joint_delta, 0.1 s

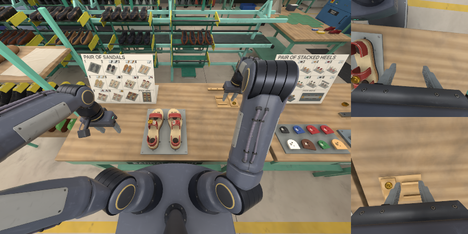R joints -18 42 -46 76 11 66 -22, 540 -326 88, 0 0 -100, 0 100 0, 42. L joints -21 -11 -24 122 -26 69 8, 292 298 146, 0 0 -100, 0 100 0, 64. Torso joints 505. Base. Head 0 56. Camera 43 0 627, 56 0 -83, 0 -100 0

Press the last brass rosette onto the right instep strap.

R576527517428511522459500 B500500500
